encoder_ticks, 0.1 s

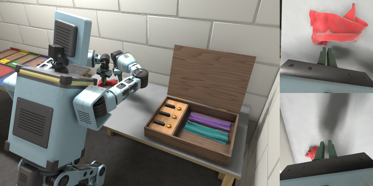R joints 122 21 -84 83 87 -94 -43, 579 -86 111, 7 1 -100, -96 -27 -7, 13. L joints 127 10 -101 73 -86 93 71, 572 72 62, -3 20 -98, 16 -97 -21, 7. Torso joints 344. Base. Camera -550 -805 891, 74 37 -56, 42 -91 -3
3438,2287,1096,2998,3032,974,1555,13,3496,2167,897,2879,1075,3109,2854,7,344,0,0,2048

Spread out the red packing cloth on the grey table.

3438,2288,1096,2997,3032,974,1555,8,3493,2163,896,2873,1074,3108,2853,8,344,0,0,2048
